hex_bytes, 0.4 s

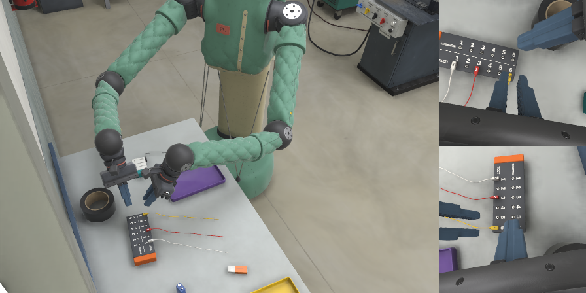R -272 1111 830, 27 82 -51, -89 0 -46, 0. L -209 1111 839, -53 83 -16, -30 0 96, 14. Camera 1214, 2 71 70, 100 -3 0

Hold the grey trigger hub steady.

80D7FE84B800800800FFF80D7E8844800800800DEE
